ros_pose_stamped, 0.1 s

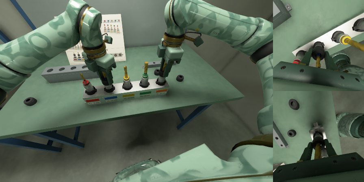R 471 -253 151, -1 0 -100, -97 23 1, 40. L 512 7 138, 1 0 -100, -77 -63 0, 40. Base. Camera 195 -25 419, 59 -20 -78, -32 -95 0
right_pose: {position: {x: 0.4708, y: -0.2530, z: 0.1509}, orientation: {x: 0.622, y: -0.783, z: -0.001, w: 0.004}}
right_gripper: {position: 0.0398}
left_pose: {position: {x: 0.5125, y: 0.0074, z: 0.1383}, orientation: {x: 0.903, y: -0.429, z: 0.004, w: 0.001}}
left_gripper: {position: 0.0403}
base: {forward: 0.0000, left: 0.0000, turn_left: 0.000}

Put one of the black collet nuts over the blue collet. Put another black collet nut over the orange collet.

right_pose: {position: {x: 0.4705, y: -0.2530, z: 0.1409}, orientation: {x: 0.621, y: -0.783, z: -0.001, w: 0.003}}
right_gripper: {position: 0.0002}
left_pose: {position: {x: 0.5123, y: 0.0080, z: 0.1367}, orientation: {x: 0.904, y: -0.428, z: 0.002, w: 0.001}}
left_gripper: {position: 0.0303}
base: {forward: 0.0000, left: 0.0001, turn_left: 0.000}
